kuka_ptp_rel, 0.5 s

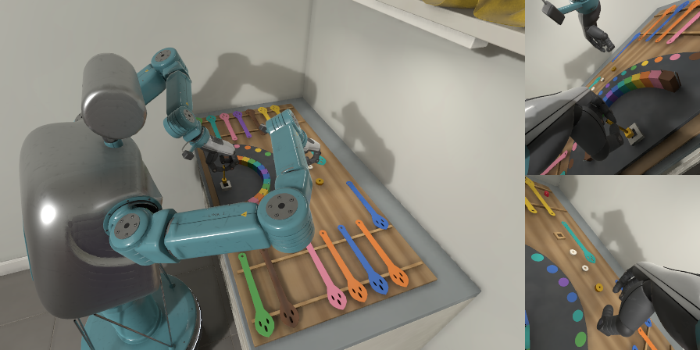R joints 128 41 -97 103 73 -75 65, 629 -173 123, 0 0 -100, 100 0 0, 17, tips 17 25 106, 17 69 107, 6 44 74. L joints 131 14 -93 128 72 -86 103, 431 -19 91, 1 1 -100, -97 24 -1, 0, tips 18 -36 106, 20 -53 108, 6 -44 66. Torso joints 122. Base. Camera 136 -681 719, 41 62 -67, 84 -55 1

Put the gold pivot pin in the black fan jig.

R: GRIP(17.3)
L: PTP_REL {A1 -0.11, A2 -1.19, A3 -1.67, A4 1.88, A5 -4.05, A6 -1.04, A7 3.16}
